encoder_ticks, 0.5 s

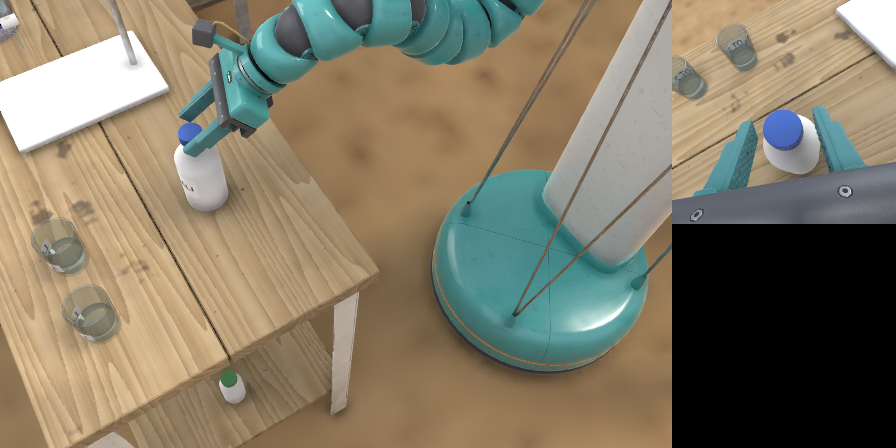R joints -6 8 -2 28 -22 -30 -164, 755 -201 157, 70 -24 -68, -33 -94 0, 51. Torso joints 738. Camera 891 366 866, -27 -42 -87, -85 53 2
1984,2142,2026,2365,1800,1702,178,51,738

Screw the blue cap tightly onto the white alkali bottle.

2040,2199,2012,2330,1861,1621,149,51,738
